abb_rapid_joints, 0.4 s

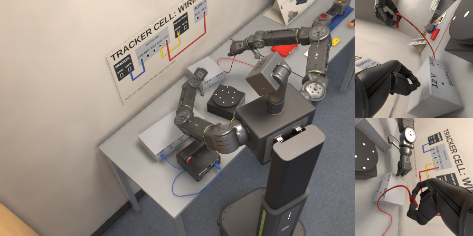R joints 106 50 -120 95 90 -20 -27, 628 -195 238, 49 -9 -87, 39 91 12, 1, tips 14 29 90, 20 48 92, 5 38 52, -9 36 47, -19 35 42. L joints 58 14 -69 54 107 -19 -78, 688 -26 107, 53 -27 -80, -26 85 -45, 0, tips 8 -40 102, 18 -38 104, 5 -37 57, -9 -35 50, -18 -34 46. Torso joints 831. Base. Camera -614 643 1663, 57 -21 -79, -47 -88 -11
T_ROB_R: MoveAbsJ [105.8,50.5,-120.2,95.4,89.6,-19.9,-26.8], vmax, fine, tool0;
T_ROB_R: g_MoveTo 1.1;
T_ROB_R: Set_thumb [14.1,29.2,89.7];
T_ROB_R: Set_index [19.5,47.8,91.8];
T_ROB_R: Set_middle [5.3,38.0,52.3];
T_ROB_R: Set_ring [-8.5,36.2,47.1];
T_ROB_R: Set_little [-18.7,35.0,42.4];
T_ROB_L: MoveAbsJ [57.5,14.2,-69.4,53.6,107.0,-18.6,-77.7], vmax, fine, tool0;
T_ROB_L: g_MoveTo 0.0;
T_ROB_L: Set_thumb [8.2,-39.9,102.0];
T_ROB_L: Set_index [17.7,-38.5,103.7];
T_ROB_L: Set_middle [5.4,-36.7,57.0];
T_ROB_L: Set_ring [-8.5,-34.9,50.3];
T_ROB_L: Set_little [-17.8,-33.8,45.7];
Set_torso [830.8];
Set_base [0.0,0.0,0.0];

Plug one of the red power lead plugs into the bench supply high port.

T_ROB_R: MoveAbsJ [72.8,44.1,-89.3,75.0,125.6,-29.5,-94.2], vmax, fine, tool0;
T_ROB_R: g_MoveTo 0.0;
T_ROB_R: Set_thumb [16.1,38.9,85.2];
T_ROB_R: Set_index [17.3,38.6,86.1];
T_ROB_R: Set_middle [5.2,38.0,52.2];
T_ROB_R: Set_ring [-8.6,36.3,47.0];
T_ROB_R: Set_little [-17.7,34.2,43.1];
T_ROB_L: MoveAbsJ [56.9,14.1,-69.2,53.5,106.8,-17.8,-78.3], vmax, fine, tool0;
T_ROB_L: Set_thumb [9.7,-38.4,103.0];
T_ROB_L: Set_index [17.9,-38.4,104.1];
T_ROB_L: Set_middle [5.3,-36.7,57.1];
T_ROB_L: Set_ring [-8.6,-35.2,50.0];
T_ROB_L: Set_little [-17.9,-34.2,45.2];
Set_base [0.2,-0.1,0.0];
